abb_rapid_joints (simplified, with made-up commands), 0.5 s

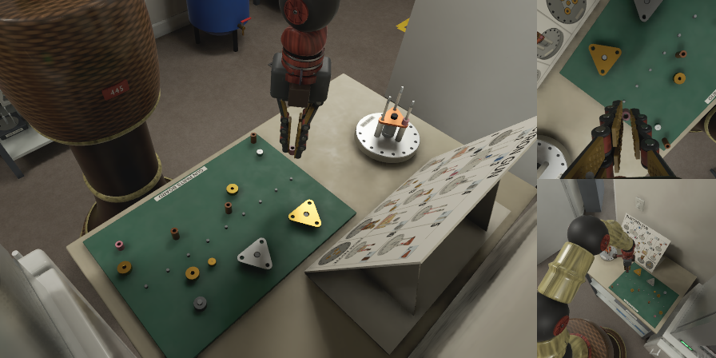R joints -16 28 37 82 -1 33 65, 596 161 131, 0 -1 -100, -75 -66 1, 10. Torso joints 411. Base. Camera 935 -236 666, -45 44 -78, 68 73 2
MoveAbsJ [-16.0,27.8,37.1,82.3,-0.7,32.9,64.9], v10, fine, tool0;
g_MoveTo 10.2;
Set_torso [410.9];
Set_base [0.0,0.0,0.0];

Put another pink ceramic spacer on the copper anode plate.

MoveAbsJ [-25.5,32.9,32.1,74.4,-0.3,40.6,69.3], v300, fine, tool0;
g_MoveTo 0.0;
Set_base [0.2,0.0,0.0];
